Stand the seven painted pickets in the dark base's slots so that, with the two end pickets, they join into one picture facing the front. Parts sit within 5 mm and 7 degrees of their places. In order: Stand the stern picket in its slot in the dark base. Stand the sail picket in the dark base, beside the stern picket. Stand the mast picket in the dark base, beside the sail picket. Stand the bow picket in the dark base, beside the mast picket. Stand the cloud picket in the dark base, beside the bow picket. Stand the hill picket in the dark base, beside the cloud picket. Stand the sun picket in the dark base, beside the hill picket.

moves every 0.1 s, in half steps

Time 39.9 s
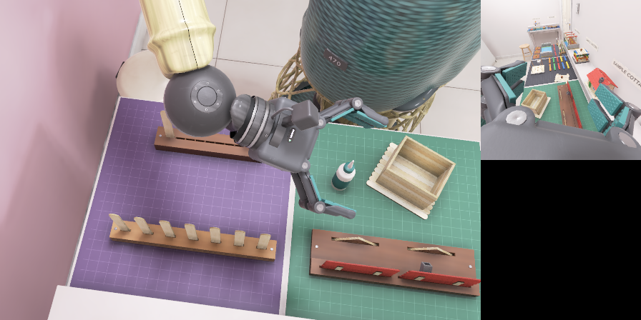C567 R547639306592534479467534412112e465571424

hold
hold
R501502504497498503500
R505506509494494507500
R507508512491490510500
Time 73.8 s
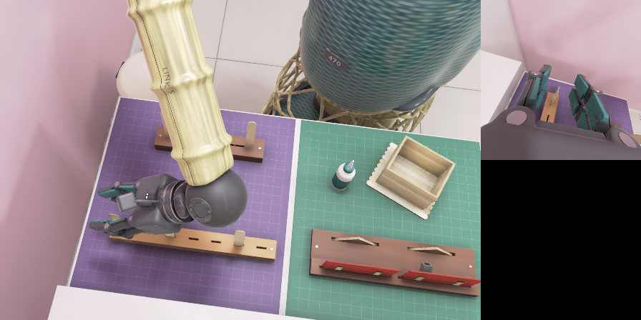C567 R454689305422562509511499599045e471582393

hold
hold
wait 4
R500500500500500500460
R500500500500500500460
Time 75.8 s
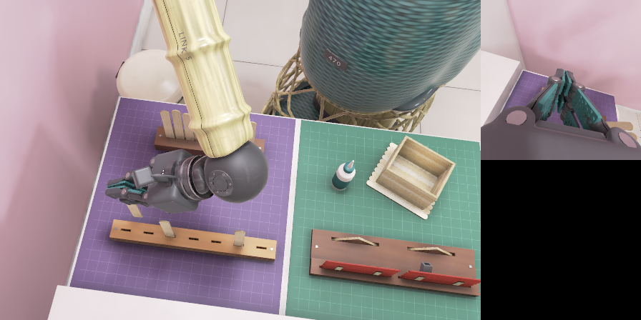C567 R463679312422562508511500599001e474575400

R575502568e525472520
R578504569e524474519
R578502569e526474518
R580502568e529476515
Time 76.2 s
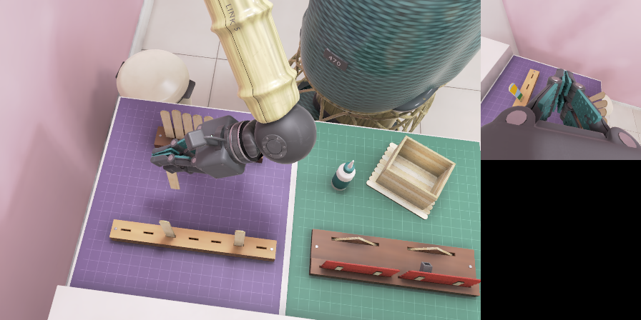C567 R478679325422562508510500599001e480569405

R577502567e531478514
R575504568e530478512
R562506566e525480514
R539510564e513486517
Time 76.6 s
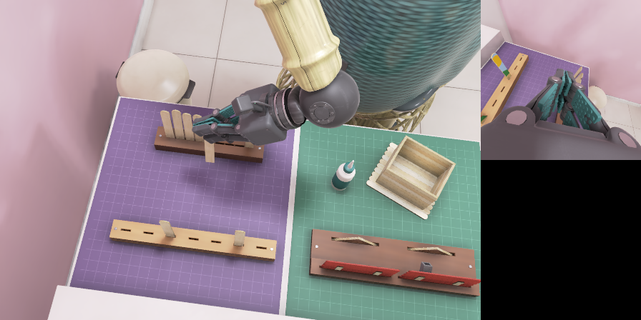C567 R496680342422561508510500599001e487564408

R520512557e503490518
R506512545e498494516
R503510529e497498510
R501508515e498500501
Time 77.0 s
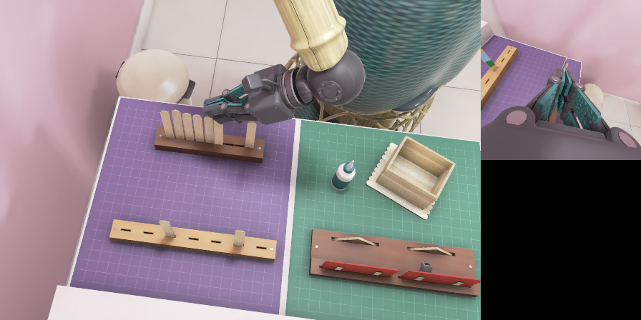C567 R498682352422562509511500599001e487563411

R502506506
hold
hold
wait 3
R500502500
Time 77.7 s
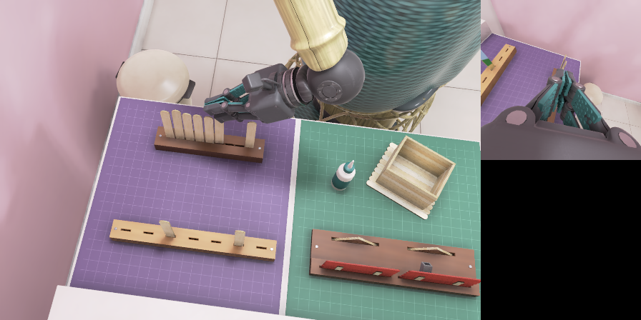C567 R499683352422562509511500599001e487563411

R500506500
R500510500
R500512500
R500516500
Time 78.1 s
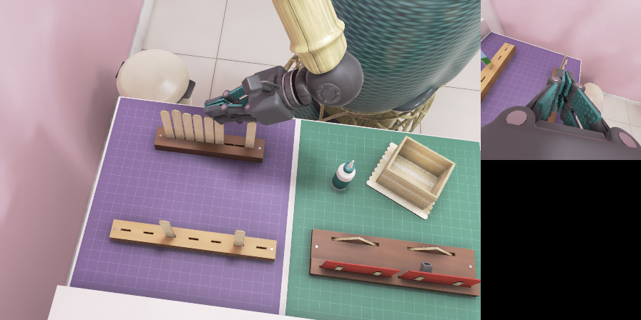C567 R498685352422562509511500599001e487563409

R502520499
R502518499
R500514500
hold
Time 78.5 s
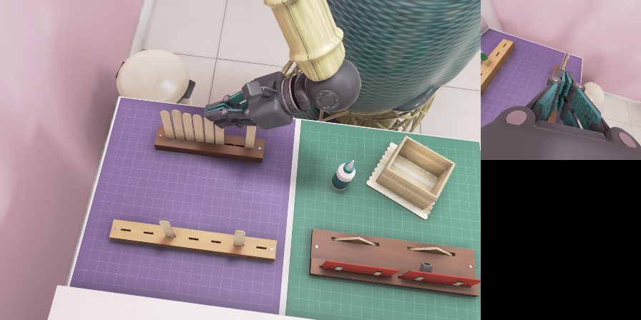C567 R499689352422562509511500599001e488564406

R500502500
hold
hold
R500500500500500500510
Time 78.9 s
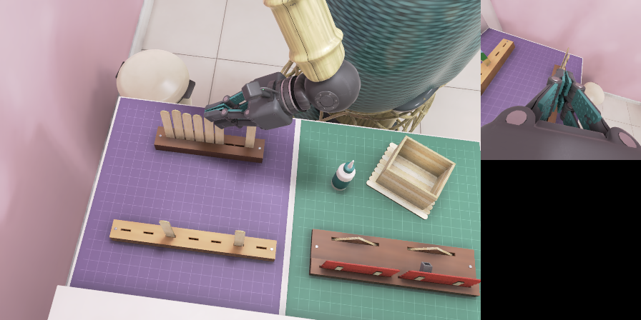C567 R499689352422562509511500599001e488564406

hold
hold
hold
R502494499500500500507e491502505
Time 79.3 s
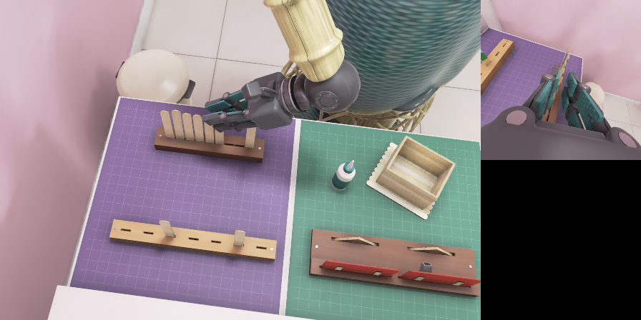C567 R499689352422562509511500599019e488565406

R502486499e492498512
R501470497500500500519
R501450491
R507452467499500498510
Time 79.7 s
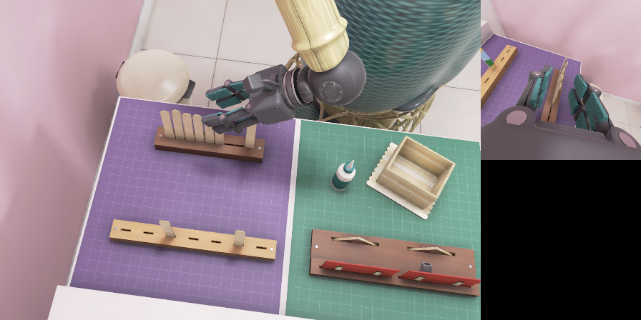C567 R499681351422562509511500599044e488562411

R514472435e509506477
R516488408e515518445
R519498399500500500500e520520435
R520500402499500498500e524522433
